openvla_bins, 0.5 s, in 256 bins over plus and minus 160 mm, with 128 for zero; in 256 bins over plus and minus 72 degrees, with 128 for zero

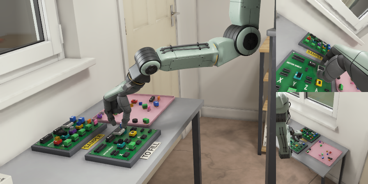R -68 106 1249, 6 94 34, -80 -16 57, 12, tips 19 34 148, 21 78 150, 8 53 80, -13 50 71. Camera 576, -9 -94 -32

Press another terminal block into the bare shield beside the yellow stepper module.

115 92 235 129 147 134 34 128 128 129 127 129 128 128 128 133 128 127 132
